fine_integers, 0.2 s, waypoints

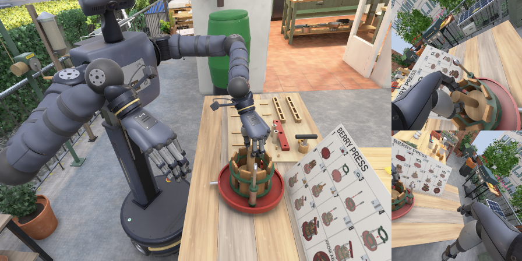R 538 -290 386, 0 0 -100, 100 0 0, 96, tips 15 -12 123, 21 106 124, 4 106 125, -13 107 122, -28 104 102. L 620 20 208, 3 0 -100, -86 51 -2, 20, tips 15 -28 124, 24 -63 125, 7 -63 126, -10 -43 56, -22 -41 51. Base. Camera 842 -534 745, -51 62 -59, 81 58 -10
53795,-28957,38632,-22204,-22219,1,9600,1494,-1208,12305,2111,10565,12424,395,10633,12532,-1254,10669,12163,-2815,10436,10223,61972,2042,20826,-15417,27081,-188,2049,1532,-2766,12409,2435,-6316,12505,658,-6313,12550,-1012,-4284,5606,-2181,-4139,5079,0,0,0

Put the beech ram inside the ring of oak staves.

53761,-28936,38650,-22204,-22218,0,9600,1492,-1200,12307,2112,10562,12425,393,10631,12533,-1256,10666,12164,-2816,10434,10224,61994,2032,18607,-15419,27063,-212,543,1633,-4450,11918,2294,-5564,12266,588,-5421,12164,-1025,-4309,5593,-2099,-4065,5136,-1,0,4
